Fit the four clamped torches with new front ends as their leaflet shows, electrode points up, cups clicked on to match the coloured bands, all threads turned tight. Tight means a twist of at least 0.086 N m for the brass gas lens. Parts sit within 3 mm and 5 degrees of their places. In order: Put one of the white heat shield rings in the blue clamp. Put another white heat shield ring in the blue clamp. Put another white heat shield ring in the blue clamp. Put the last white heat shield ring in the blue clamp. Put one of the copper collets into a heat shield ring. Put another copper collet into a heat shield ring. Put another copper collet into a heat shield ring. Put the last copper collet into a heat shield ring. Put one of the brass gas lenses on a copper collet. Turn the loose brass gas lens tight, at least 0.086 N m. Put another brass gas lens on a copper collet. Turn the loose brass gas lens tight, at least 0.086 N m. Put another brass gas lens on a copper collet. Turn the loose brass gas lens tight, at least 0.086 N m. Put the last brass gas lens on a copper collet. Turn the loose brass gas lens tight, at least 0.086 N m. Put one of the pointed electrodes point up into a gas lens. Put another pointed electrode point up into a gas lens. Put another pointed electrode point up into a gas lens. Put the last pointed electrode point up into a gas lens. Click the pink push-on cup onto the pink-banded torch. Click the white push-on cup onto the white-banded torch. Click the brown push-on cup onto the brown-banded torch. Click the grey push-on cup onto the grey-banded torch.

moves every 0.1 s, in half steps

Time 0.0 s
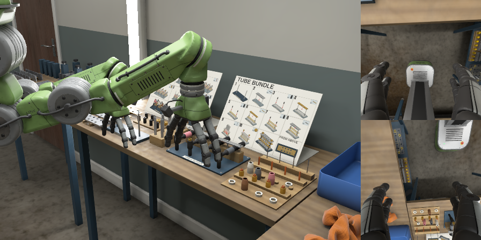C521 R511606464500600500433500575126t518426647i518574647m482574647r482426647e439570458 L446640563500600500567500425126t518574647i518426647m482426647r482574647e373593541

R496498500 L497498501
R491502516t500506500i500494500m500494500r500506500 L490494513500496500500
R483508536t500512500i500489500m500489500r500511500 L478488532500490500500
R475514561t500511500i500489500m500489500r500511500 L461478560500484500500
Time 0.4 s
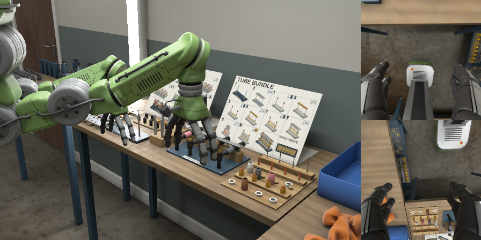C521 R510607467500600500433500575119t518433647i518567647m482567647r482433647e438571459 L445639566500600500569500427126t518574647i518426647m482426647r482574647e373592542

R468518578t500509499i500490499m500490499r500511499 L446470586500476500500
R463518586t500506500i500489500m500489500r500511500 L437464602500472500500
R462518588t500505500i500489500m500489500r500511500 L434464605500470500500
R465516587t500505500i500488500m500488500r500512500 L429464601500470500500
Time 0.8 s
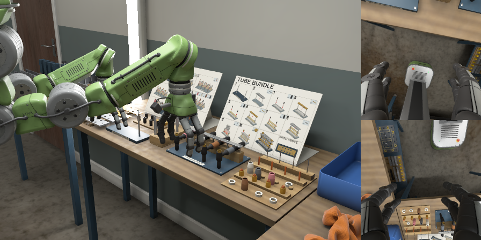C521 R503611486500600499433500575093t518443647i518552647m482552647r482448647e434576465 L431632587500600499583499444126t518574647i518426647m482426647r482574647e368589548

R465514587500498500500t500507500i500489500m500489500r500511500 L424462596502468501500
R463510586500494500500t500508500i500489500m500489500r500511500 L417462592502468501500
R462506588502486501500t500508500i500488500m500488500r500512500 L411462587501470503500
R462502588502484501500t500509500i500488500m500488500r500512500 L406464583499470502500
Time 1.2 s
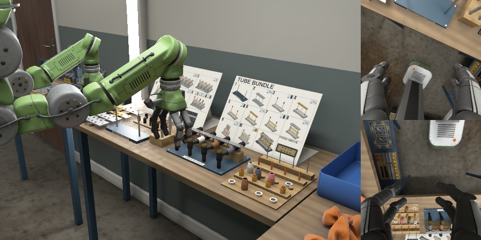C521 R496613504500600499429500570069t518453647i518538647m482538647r482462647e432578471 L414624606500600500593500463126t518574647i518426647m482426647r482574647e361585555

R464500589503484499500t500509500i500488500m500488500r500512500 L403468579499468502500
R464502589502486501500t500509500i500488500m500488500r500512500 L399476578502466501500
R464500589502486501500t500511500i500495500m500495500r500505500 L395484572502468501500
R462502588500486500500t500512500i500494500m500494500r500505500e500496541 L390492568502468501500
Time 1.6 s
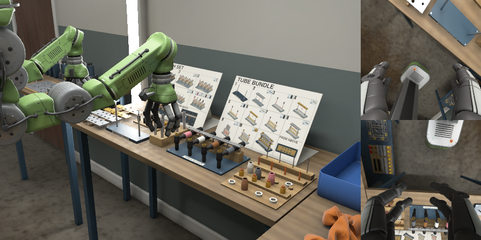C521 R489614523500600499422500563046t518466647i518527647m482527647r482473647e431579479 L394620622501600500599499486126t518574647i518426647m482426647r482574647e354581560

R463502586501488498500t500512500i500497500m500497500e499492540 L388498562499468502500
R465502587503488499500t500505499i500489498m500489498r500511498e500488543 L386498557499466502500
R465500587502486501500t500516495i500473490m500473490r500527490 L382500551501466503500
R466500577502488501500t500504499i500496499m500496499r500504499 L379498543502468501500
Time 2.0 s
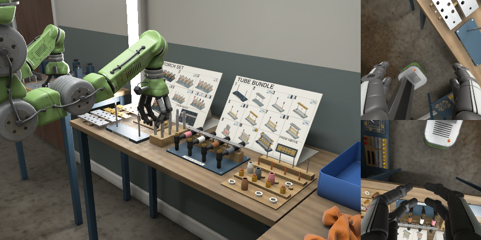C521 R481614541500600499417500555013t518481644i518510642m482510642r482490642e431576487 L370620634500600500600500510126t518574647i518426647m482426647r482574647e347581564

R472500564503490499500t500499501i500509502m500509502r500491502 L378498534502468501500
R481500542503494499500 L375498527501468503500
R491498516 L373498520501466503500
R500498500 L373498511499466502500
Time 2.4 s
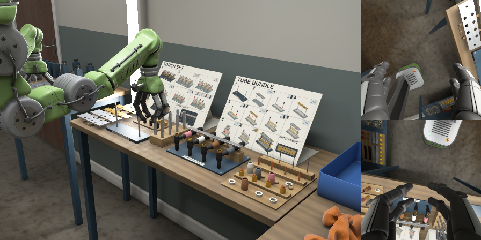C521 R478614549500600500415501552031t518476646i518523646m482523646r482477646e431576493 L344620640501600500594500533126t518574647i518426647m482426647r482574647e338581566

L374496503500468500500
L374498496502468501500
L377498493501468503500
L393500491499472502500
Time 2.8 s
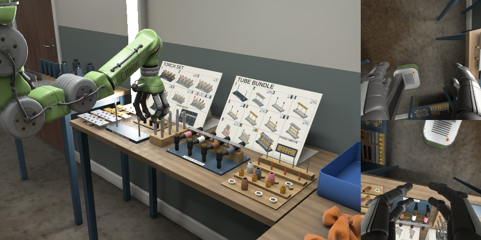C521 R478614549500600500415500552032t518476646i518524646m482524646r482476646e431576493 L318620640501600500584499554126t518574647i518426647m482426647r482574647e329581567

L421498494499480502500
L453498494501488503500
hold
L498498495
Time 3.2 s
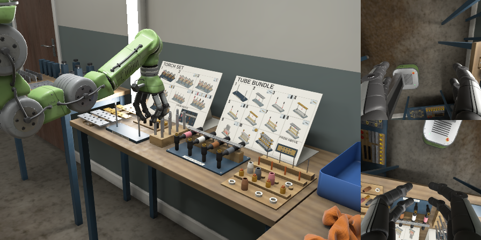C521 R478614549500600500415500552032t518476646i518524646m482524646r482476646e431576493 L310620639500600500580500560126t518574647i518426647m482426647r482574647e325580567

hold
hold
hold
R497498497 L499498497
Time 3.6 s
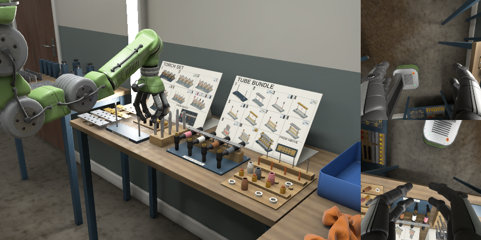C521 R478614549500600500415500552032t518476646i518524646m482524646r482476646e431576493 L310620639500600500580500560126t518574647i518426647m482426647r482574647e325580567

R498498495 L500496496
R498498495 L500496496
hold
hold
hold
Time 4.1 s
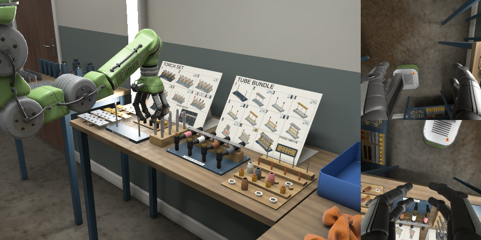C521 R478614549500600500415500552032t518476646i518524646m482524646r482476646e431576493 L310619639500600500580500560126t518574647i518426647m482426647r482574647e325580567

E510505
E534518
E563534
E581543
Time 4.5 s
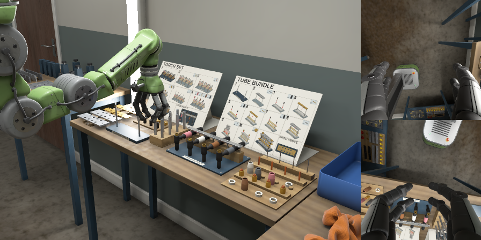C521 R478614549500600500415500552032t518476646i518524646m482524646r482476646e431576493 L310620639500600500580500560126t518574647i518426647m482426647r482574647e325580567

E576541
E552528
hold
hold
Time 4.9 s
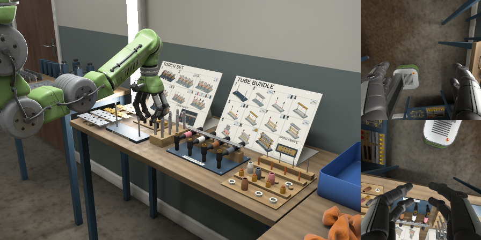C521 R478614549500600500415500552032t518476646i518524646m482524646r482476646e431576493 L310620639500600500580500560126t518574647i518426647m482426647r482574647e325580567

hold
hold
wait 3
B504498498
B511495496
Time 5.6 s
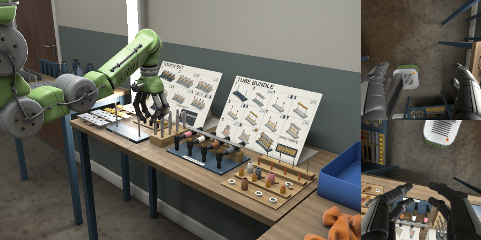C521 R478614549500600500415500552032t518476646i518524646m482524646r482476646e431576493 L310620639500600500580500560126t518574647i518426647m482426647r482574647e326580567

B520492493
B527489490
B534486487
B540483485
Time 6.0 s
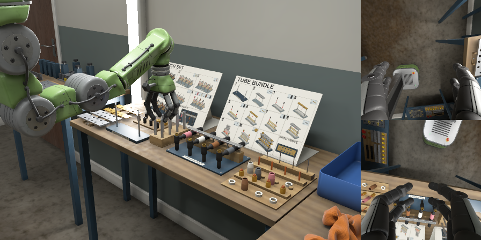C521 R490614549501600500416501555032t518476646i518524646m482524646r482476646e442576494 L325619644500600500582500557126t518574647i518426647m482426647r482574647e339580571

B546480483
B551478482
B554477481
B556476479
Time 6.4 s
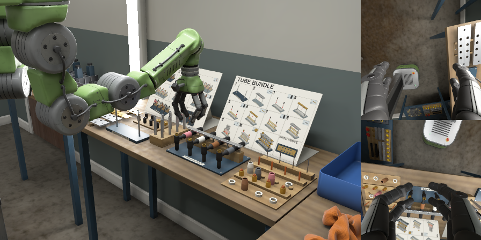C521 R512614549500600500419500558032t518476646i518524646m482524646r482476646e464576497 L350619651500600500584500554126t518574647i518426647m482426647r482574647e364580579

B557475478
B558475478
B558475479
B556476479
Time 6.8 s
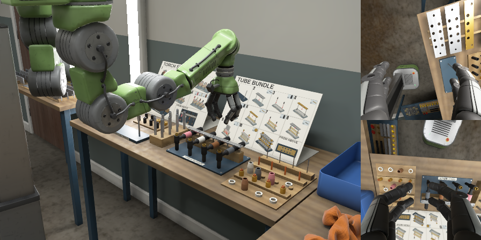C521 R540614546500600500422500563032t518476646i518524646m482524646r482476646e489576497 L385620658500600500588500548126t518574647i518426647m482426647r482574647e395580585

B553477480
B549479481
B545481484
B539483486
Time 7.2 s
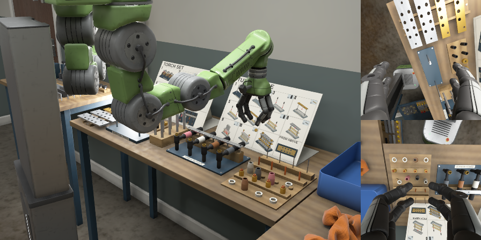C521 R566615543500600500426500567032t518476646i518524646m482524646r482476646e511576497 L418620663500600500590500543126t518574647i518426647m482426647r482574647e422580590

B532486488
B525490490
B518493493
B511496496
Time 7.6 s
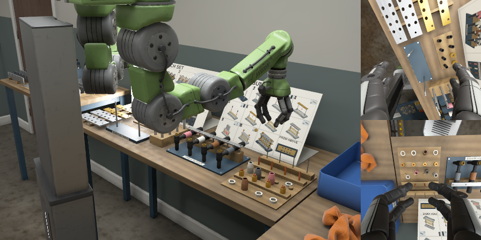C521 R582615540500600500428500570032t518476646i518524646m482524646r482476646e523576496 L438619665500600500592500540126t518574647i518426647m482426647r482574647e436580592

hold
hold
hold
hold
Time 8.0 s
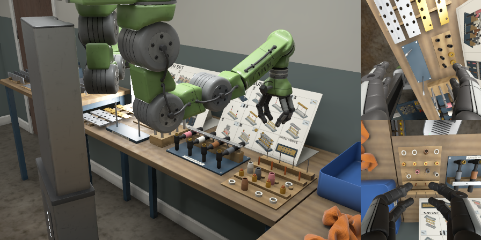C521 R582614540500600500429500570032t518476646i518524646m482524646r482476646e524576496 L439619666500600500592500540126t518574647i518426647m482426647r482574647e438580592

hold
hold
R500516481504500498500
R496532463508500495500e475534467
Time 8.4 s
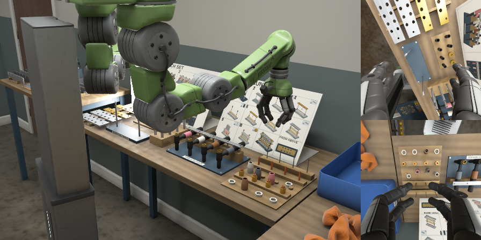C521 R583615539501600501429500570032t518476646i518524646m482524646r482476646e523578495 L439620666500600500592500540126t518574647i518426647m482426647r482574647e438580592

R494552440511500490500
R493564426515500486500
R493578414516500484500
R496582412516500484500
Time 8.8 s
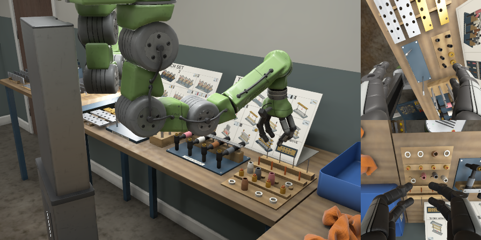C521 R582628526510599510429500570032t518476646i518524646m482524646r482476646e513592483 L439619666500600500592500540126t518574647i518426647m482426647r482574647e438580592

R498582417517500482500
R496578425517500482500
R495576441512500488500
R496574460
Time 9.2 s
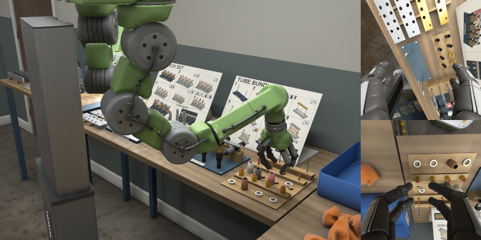C521 R582644511520596521428499570032t518476646i518524646m482524646r482476646e500605472 L439619666500600500592500540126t518574647i518426647m482426647r482574647e438580592

R499564478
R501548491
R500528496
R499512497
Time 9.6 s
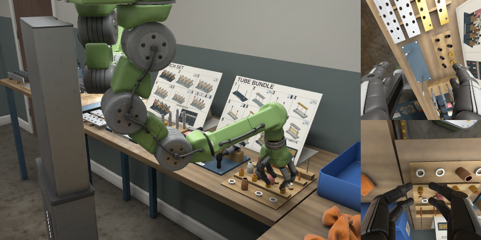C521 R582655509520596521428499570032t518476646i518524646m482524646r482476646e497609471 L439620666500600500592500540126t518574647i518426647m482426647r482574647e438580592

hold
R498500499
hold
hold
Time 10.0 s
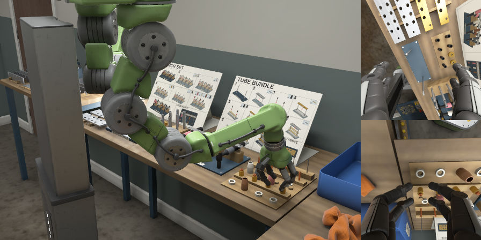C521 R582656509520596521428500570032t518476646i518524646m482524646r482476646e497609471 L439619666500600500592500540126t518574647i518426647m482426647r482574647e438580592

hold
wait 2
R498518496
R498536496
R499546495501502498500
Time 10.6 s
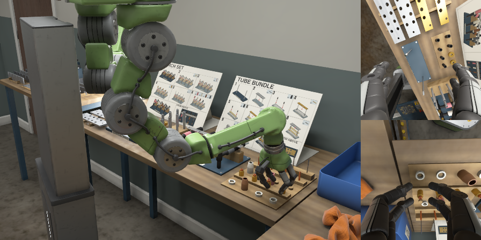C521 R582659509520596521428500570032t518476646i518524646m482524646r482476646e497610471 L439619666500600500592500540126t518574647i518426647m482426647r482574647e438580592

R500542496
R499536497
R499526497500500500500
R498514496
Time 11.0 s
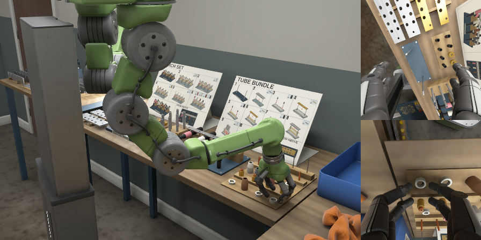C521 R582667508521596521429500570032t518476646i518524646m482524646r482476646e496612470 L439619666500600500592500540126t518574647i518426647m482426647r482574647e438580592

hold
hold
R498500499
hold
hold
R499502497
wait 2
Rt500504500i500496500m500496500r500504500
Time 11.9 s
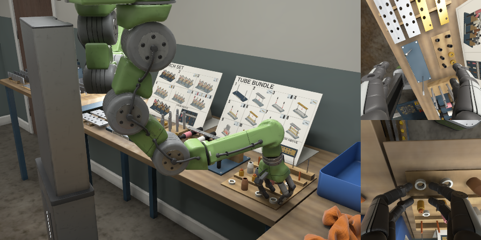C521 R582668508521596521429500570032t518476646i518524646m482524646r482476646e496612470 L439619666500600500592500540126t518574647i518426647m482426647r482574647e438580592

hold
Rt500504500m500496500r500504500
Rt500504500i500496500m500496500r500504500
Rt500504500i500496500m500496500r500504500
